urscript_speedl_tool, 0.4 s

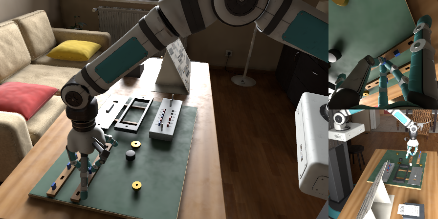R -188 549 543, 0 100 0, -98 0 21, 3, tips 0 -9 146, 104 -34 137, 6 8 147, -6 8 147, -108 -35 133. Base. Camera 591, 3 53 85, 100 -5 0

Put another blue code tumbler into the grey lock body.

speedl(in_tool([-0.008, -0.004, -0.105, 0.00, 0.00, 0.02]), a=5)
rq_move(255)
set_thumb([0.000, 0.000, 0.000])
set_index([-0.009, 0.002, 0.008])
set_middle([0.000, 0.000, 0.000])
set_ring([0.000, 0.000, 0.000])
set_little([0.018, 0.006, 0.012])
set_base([0.000, 0.000, 0.000])
